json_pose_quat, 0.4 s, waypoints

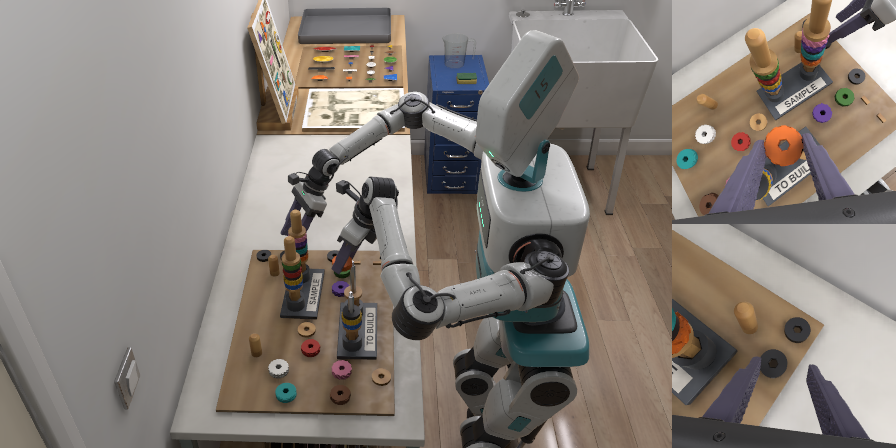R 657 -216 64, 44 23 -87, 46 -89 -1, 61. L 480 70 231, 34 -17 -93, -47 -88 -1, 48. Base. Camera 386 1319 1335, 7 -78 -62, -100 -6 -4
{"right": {"position": [0.657, -0.216, 0.064], "rotation": [0.065, -0.940, -0.226, -0.248], "gripper": 0.061}, "left": {"position": [0.480, 0.070, 0.231], "rotation": [0.042, 0.952, -0.237, 0.187], "gripper": 0.048}, "base": [0.000, 0.000, 0.000]}

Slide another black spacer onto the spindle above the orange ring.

{"right": {"position": [0.735, -0.194, 0.057], "rotation": [0.057, -0.943, -0.213, -0.251]}, "left": {"position": [0.457, 0.045, 0.230], "rotation": [0.047, 0.950, -0.248, 0.183], "gripper": 0.039}}
